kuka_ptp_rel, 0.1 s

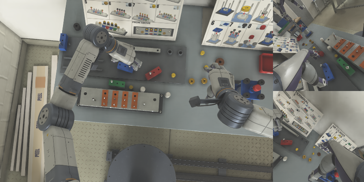R joints 93 52 -88 127 58 -83 77, 498 -162 264, 0 0 -100, 100 1 0, 96, tips 15 -12 123, 21 106 124, 4 106 125, -13 107 122, -28 104 102. L joints 53 24 -41 66 83 -92 -75, 591 144 107, -1 0 -100, 21 98 0, 83, tips 15 2 124, 23 -95 125, 6 -96 125, -10 -41 66, -21 -39 60. Torso joints 734. Camera 326 86 1078, 16 0 -99, 9 -100 1

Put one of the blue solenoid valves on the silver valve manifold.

R: PTP_REL {A1 -0.03, A2 0.04, A3 -0.01, A4 -0.05, A5 0.00, A6 0.07, A7 -0.06}
L: PTP_REL {A1 0.09, A2 -0.13, A3 -0.03, A4 -0.32, A5 -0.05, A6 0.02, A7 -0.15}
L: GRIP(82.6)
